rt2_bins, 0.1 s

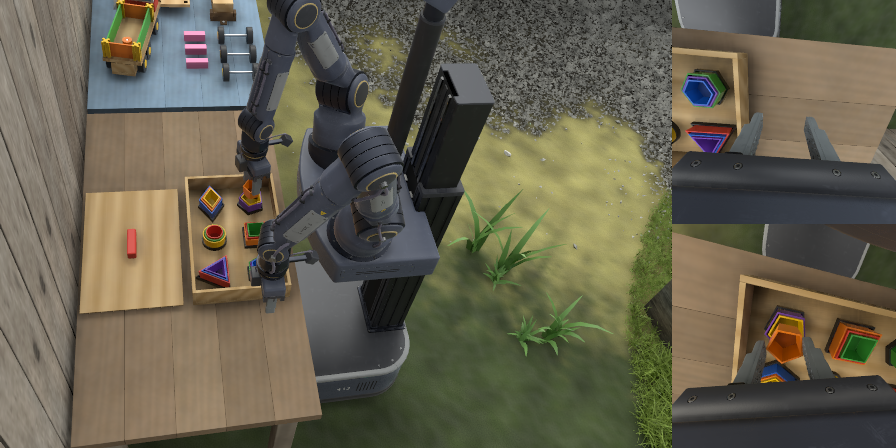R 295 -94 96, 1 0 -100, -30 95 0, 44. L 300 281 132, 0 0 -100, 0 100 0, 50. Base. Camera 482 1043 1439, -23 -58 -79, -97 19 14

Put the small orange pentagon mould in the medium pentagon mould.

0 128 128 128 128 128 128 161 128 128 128 128 128 128 139 128 128 128
